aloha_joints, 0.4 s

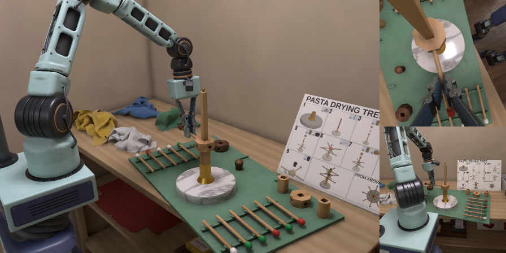R joints -39 32 -38 106 14 50 91, 492 40 189, -1 -14 -99, -100 9 0, 8. Torso joints 396. Base. Camera -174 -966 700, 51 77 -38, 82 -57 -5
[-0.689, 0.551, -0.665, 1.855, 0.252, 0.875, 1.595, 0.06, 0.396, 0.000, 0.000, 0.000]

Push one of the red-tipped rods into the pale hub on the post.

[-0.692, 0.551, -0.667, 1.858, 0.249, 0.873, 1.598, 0.21, 0.396, 0.000, 0.000, 0.000]
